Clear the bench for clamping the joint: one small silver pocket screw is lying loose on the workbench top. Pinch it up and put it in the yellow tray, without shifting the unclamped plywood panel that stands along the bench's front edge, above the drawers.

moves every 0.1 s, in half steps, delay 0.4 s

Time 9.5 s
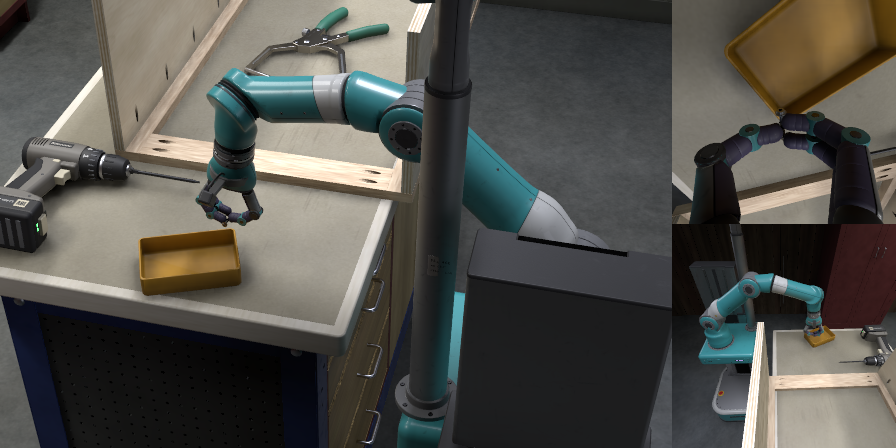C539 R452771576485599505405484528000t500492607i510505608m490506608e522711551

R484536493t500502500
R492524495
hold
R500502500t500502499i500497499m500498500
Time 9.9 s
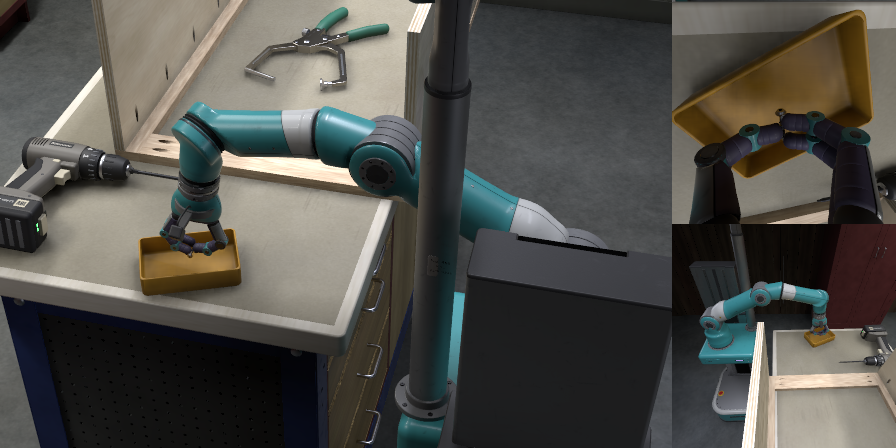C539 R443780570484599505404483520000t500492607i510505608m490505608e516720550

hold
hold
Rt500501499i500499499m500499499
R500502500t500501500i500501500m500500499
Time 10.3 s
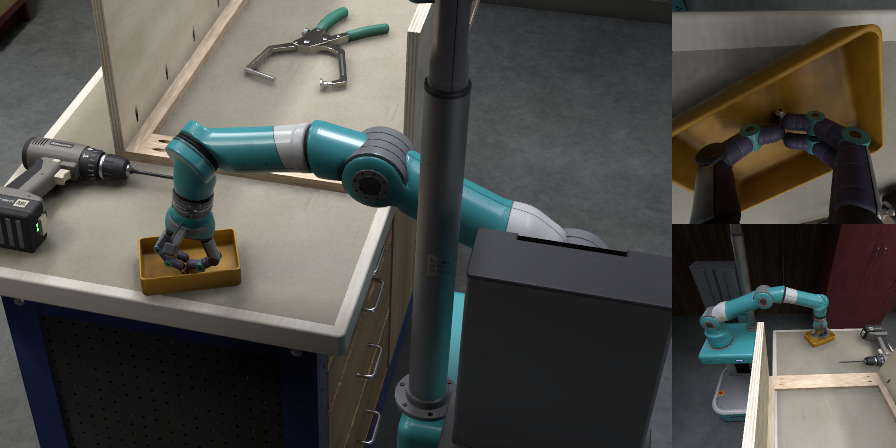C539 R441785569483598505404483520000t500492608i510505608m490506608e514723550

Rt500499500i500502500m500502500
Rt500497500i500503500m500504500
Rt500494500i500507500m500507500
Rt500486500i500515500m500514500
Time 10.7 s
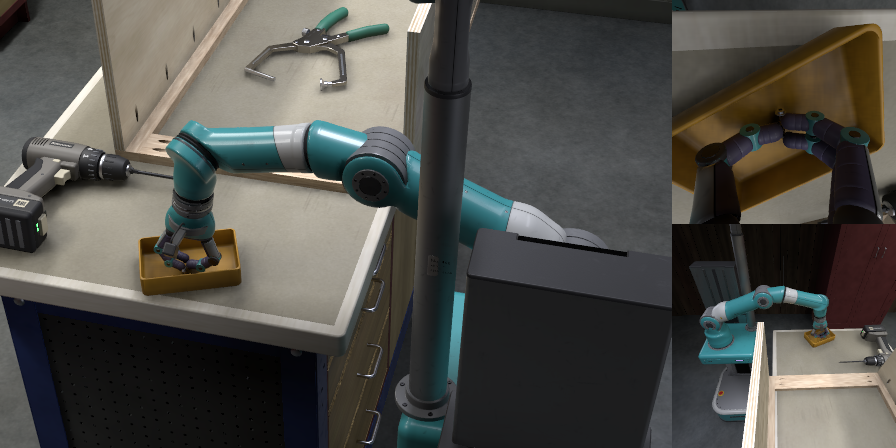C539 R441785569483598505404483520000t500492608i510505609m490505609e514723550

Rt500482500i500519500m500517501
R500496500i500516500m500516501
R500486500
R500472500
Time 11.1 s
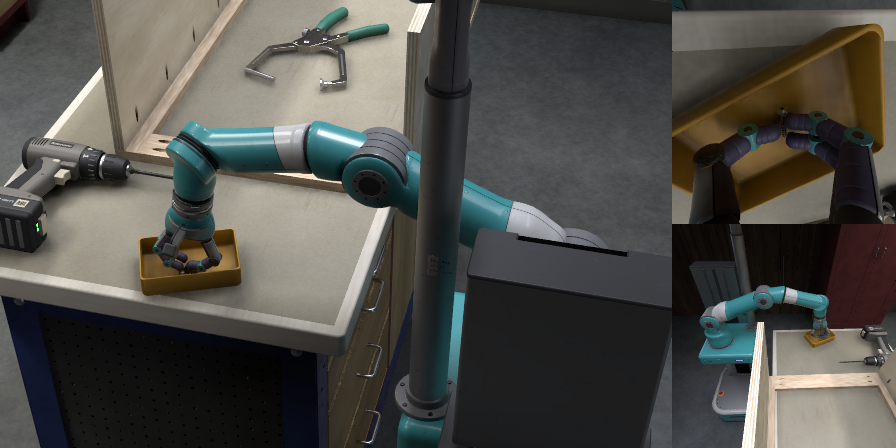C539 R441786569483598505404483520007t500488608i510510609m490510608e514723550

R503458501502500511500
R504446500505500520500
R506434499508500530500
R503428498510500533500
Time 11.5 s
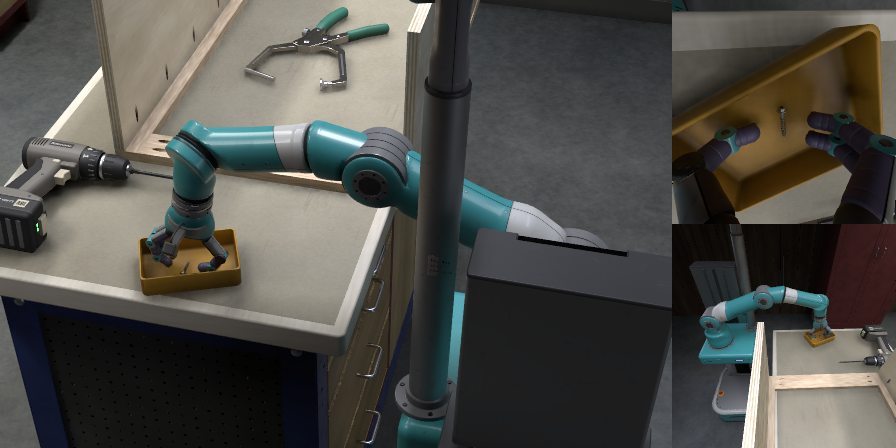C539 R441785569483598505404483520039t500472608i510526609m490526609e514723550

R503426498510500533500
R504428500509500532500
R503436501508500530500
R503448501506500526500
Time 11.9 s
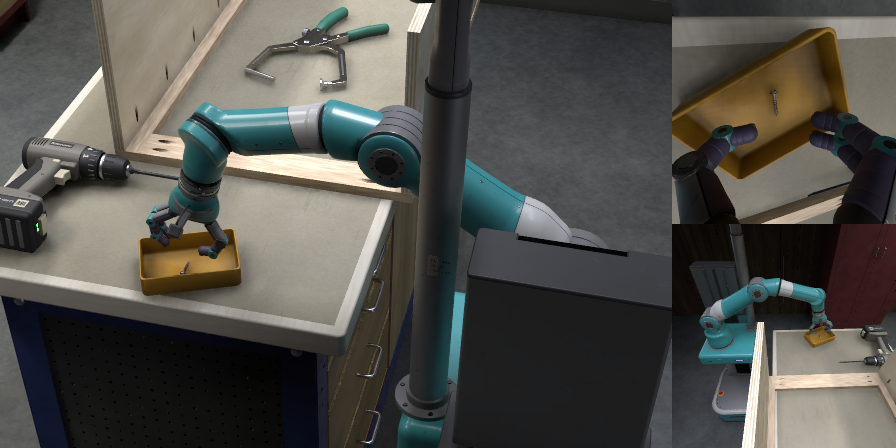C539 R441773569468594509408467519042t500471608i510528609m490528609e524707547

R502470499
R500488500
R498498501500500500500
R500500500
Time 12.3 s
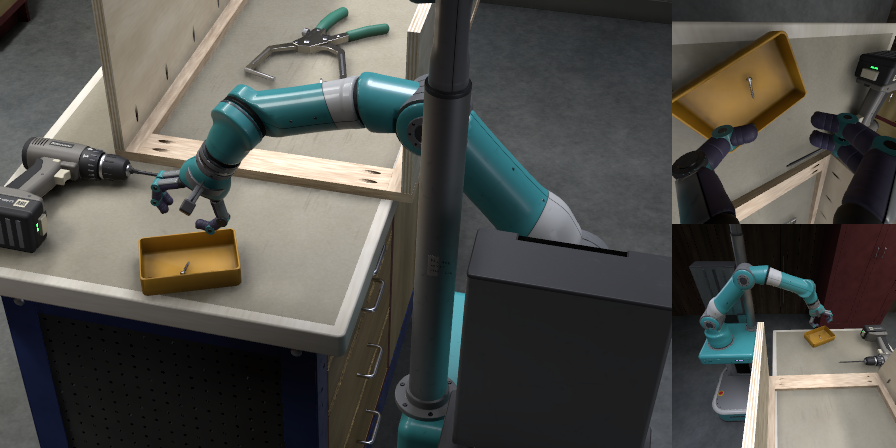C539 R441760569450586514416449517042t500471608i510528609m490528609e532698545

hold
hold
hold
hold
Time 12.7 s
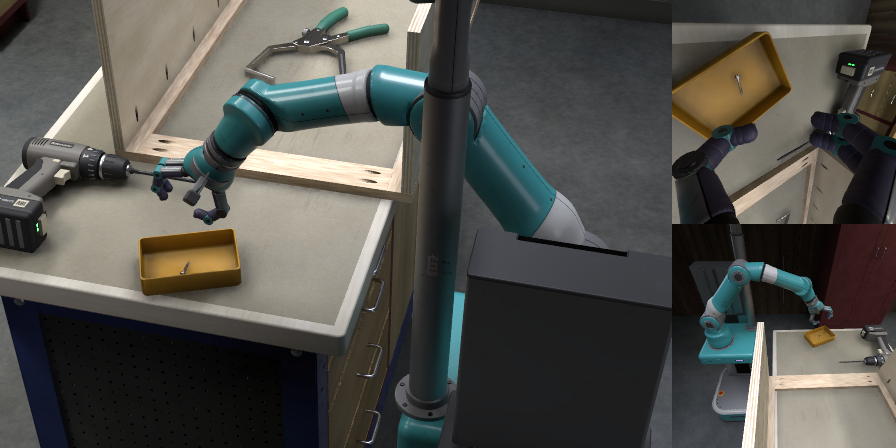C539 R441756569445582515420443516042t500471608i510528609m490528609e535696544

R500500500
hold
hold
hold
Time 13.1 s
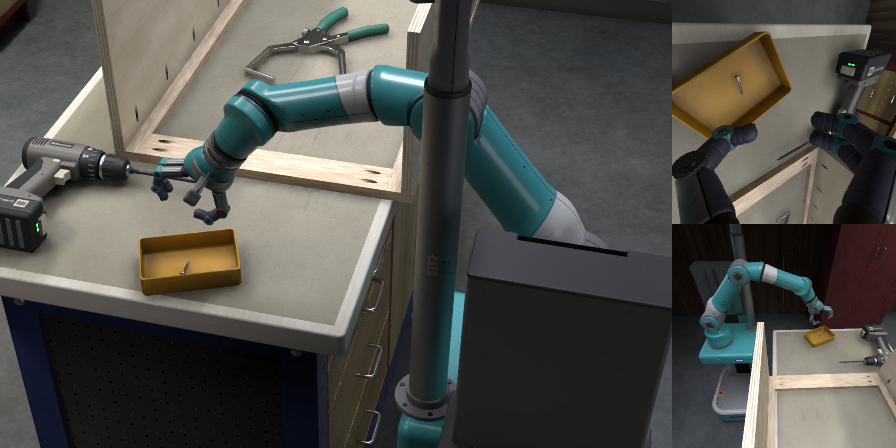C539 R441756569445582515420443516042t500471608i510528609m490528609e535696544

hold
hold
hold
hold
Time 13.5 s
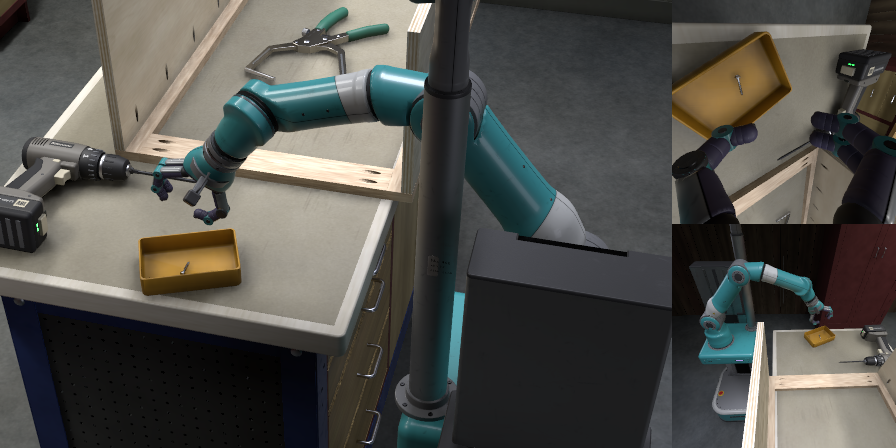C539 R441756569445582515420443516042t500471608i510528609m490528609e535696544

done
